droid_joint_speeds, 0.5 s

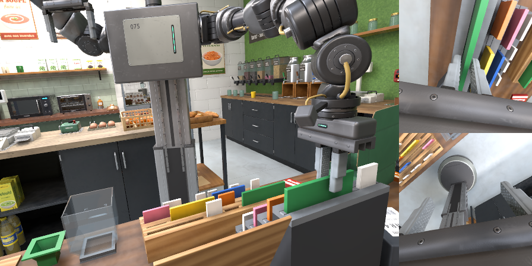R joints 138 35 -91 138 -76 45 -161, 332 -199 598, 0 0 -100, 0 -100 0, 110. L joints 86 21 -120 33 -68 24 40, 665 395 249, 0 -1 -100, -93 -38 0, 17. Torso joints 931. Base. Camera 1046 184 447, -97 -4 -23, -2 100 -8

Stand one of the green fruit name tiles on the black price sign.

[0.00, 0.00, 0.00, 0.00, 0.00, 0.00, 0.01, 0.00, 0.18, 0.16, 0.14, 0.33, -0.16, -0.16, 0.07, 0.48, 0.000, 0.000, 0.000, 0.000]
